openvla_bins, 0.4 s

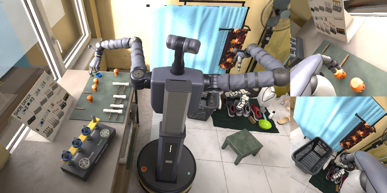R 682 -236 1452, 1 72 70, 11 -69 71, 96, tips 15 -12 123, 21 106 124, 4 106 125, -13 107 122, -28 104 102. L -411 -201 1614, 1 68 73, 50 -64 59, 68, tips 15 -5 124, 24 -88 125, 6 -88 125, -10 -40 66, -21 -39 59. Base. Camera 1113, -1 -72 -70

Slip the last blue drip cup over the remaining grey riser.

128 128 128 128 128 128 255 128 128 128 128 128 128 128 128 128 128 128 128 128 128 128 124 106 197 122 165 165 180 128 128 128 128 128 128 128 128 128 128 128 128 128 128 128 128 128 128
